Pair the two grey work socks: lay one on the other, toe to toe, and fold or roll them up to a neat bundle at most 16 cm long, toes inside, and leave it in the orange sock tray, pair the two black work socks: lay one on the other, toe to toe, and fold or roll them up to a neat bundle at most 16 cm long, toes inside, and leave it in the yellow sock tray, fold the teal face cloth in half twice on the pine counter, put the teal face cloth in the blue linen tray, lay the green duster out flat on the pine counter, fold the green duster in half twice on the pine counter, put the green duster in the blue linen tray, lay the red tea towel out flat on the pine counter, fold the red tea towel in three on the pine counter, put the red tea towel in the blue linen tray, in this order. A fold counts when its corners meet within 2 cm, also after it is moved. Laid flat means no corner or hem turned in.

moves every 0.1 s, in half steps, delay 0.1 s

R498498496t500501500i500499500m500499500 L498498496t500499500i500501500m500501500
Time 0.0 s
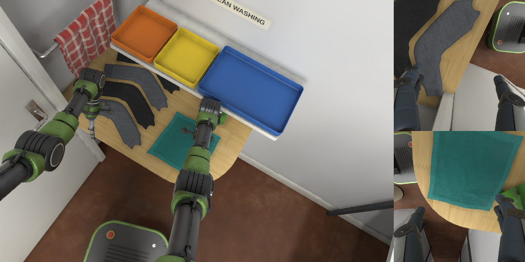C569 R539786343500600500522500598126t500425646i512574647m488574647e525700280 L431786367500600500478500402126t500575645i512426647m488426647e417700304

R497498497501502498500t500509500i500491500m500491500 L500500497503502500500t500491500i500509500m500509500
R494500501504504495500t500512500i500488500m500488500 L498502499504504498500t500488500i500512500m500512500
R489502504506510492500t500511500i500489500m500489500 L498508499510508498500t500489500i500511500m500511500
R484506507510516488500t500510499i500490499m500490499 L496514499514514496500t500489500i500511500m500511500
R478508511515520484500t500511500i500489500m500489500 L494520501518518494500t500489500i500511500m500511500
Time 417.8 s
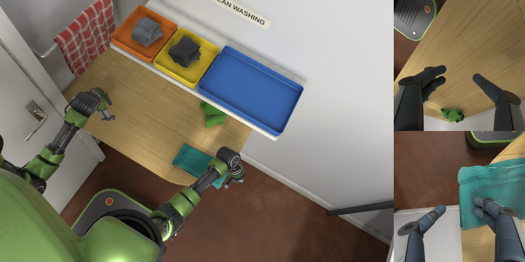C569 R578818317492600505412491546049t500466645i512532647m488532647e507750261 L441789381523597506482498598050t500534645i512467647m488467647e387753287

R501506496518500535500i500501500
R501506496519500536500
R500506497519500536500i500501499m500501500
R498508499519500536500i500501499
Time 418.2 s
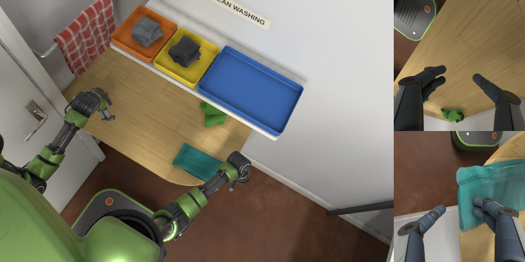C569 R578819317471595515416468544049t500466645i512532647m488531647e514749262 L441789381523597506482498598050t500534645i512467647m488467647e387753287

R500508500519500536500
R498512499521500538500i500501500m500501500
R497512500521500538500
R494512501521500538500
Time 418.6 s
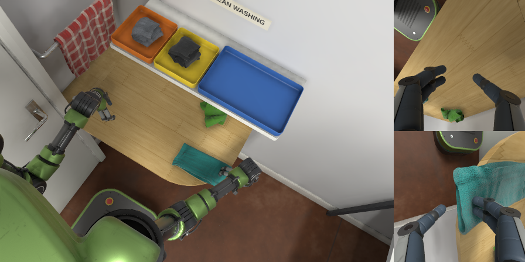C569 R577821317453585524425447539049t500466645i512533646m488532647e521746263 L441789381523597506482498598050t500534645i512467647m488467647e387753287

R493510502519500536500
R492508504518500535500t500504500i500496500m500496500
R486502504514500527500t500507499i500495499m500494499
R483498505t500503500i500497500m500497500
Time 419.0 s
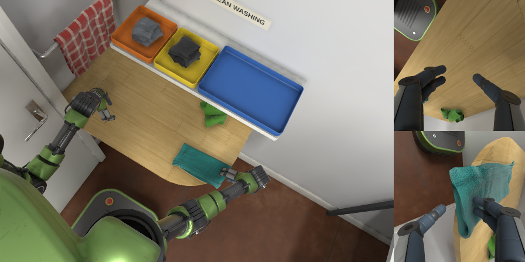C569 R576822318437571532437430533046t500468645i512531646m488531647e530742265 L441789381523597506482498598050t500534645i512467647m488467647e387753287

R481494505t500508498i500494499m500494499
R483494505t500499501i500500501m500501501
R486494504
hold
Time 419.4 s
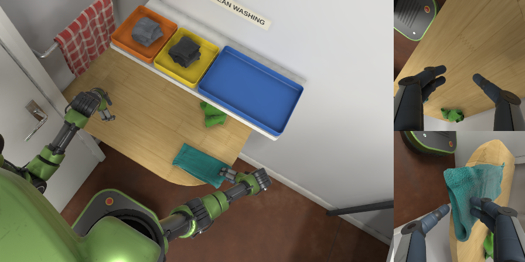C569 R574822319434567534440426531038t500472645i512528646m488527647e529742265 L441789381523597506482498598050t500534645i512467647m488467647e387753287

Ri500501500m500501500
hold
hold
hold
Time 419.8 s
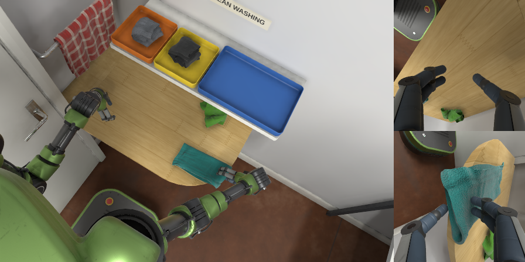C569 R573821319434567534440426531042t500470646i512529647m488529647e529742265 L441789381523597506482498598050t500534645i512467647m488467647e387753287

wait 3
R494498501t500502500i500498500m500498500
R493498502t500505498i500497499m500496499
R493496502t500504500i500497500m500496500
R494492501t500507498i500495499m500495499
R497490500t500516495i500488497m500488497
